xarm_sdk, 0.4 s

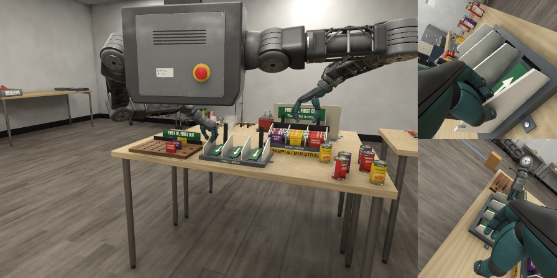R 373 -398 237, 0 0 -100, 14 99 0, 49, tips 15 15 124, 21 79 126, 4 79 125, -13 79 122. L 559 47 79, 35 -11 -93, 19 98 -4, 3, tips 15 -37 124, 25 -55 125, 7 -55 125, -10 -43 56. Base. Camera -834 -244 431, 95 21 -24, 21 -98 0
right.set_servo_cartesian([372.6, -398.1, 236.7, 180.0, 0.1, 171.7])
right.set_gripper_position(430)
right.move_thumb(14.8, 15.1, 124.3)
right.move_index(20.6, 78.7, 125.6)
right.move_middle(3.9, 78.6, 125.2)
right.move_ring(-12.9, 78.7, 122.0)
left.set_servo_cartesian([558.6, 47.5, 78.5, -177.5, 21.4, 169.6])
left.set_gripper_position(27)
left.move_thumb(15.5, -36.8, 124.3)
left.move_index(24.5, -54.8, 124.8)
left.move_middle(7.2, -54.9, 125.1)
left.move_ring(-10.1, -43.0, 55.7)
base.move(0.0, 0.0, 0.0)

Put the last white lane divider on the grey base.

right.set_servo_cartesian([372.5, -398.1, 236.8, 180.0, 0.0, 171.7])
right.move_thumb(14.7, 15.2, 124.3)
right.move_index(20.6, 78.5, 125.6)
right.move_middle(4.0, 78.5, 125.3)
right.move_ring(-12.9, 78.6, 122.0)
left.set_servo_cartesian([558.4, 47.4, 77.2, -177.5, 21.4, 169.6])
left.set_gripper_position(62)
left.move_thumb(15.5, -35.4, 124.1)
left.move_index(24.5, -57.4, 124.7)
left.move_middle(6.2, -57.3, 125.0)
left.move_ring(-10.1, -42.0, 60.7)
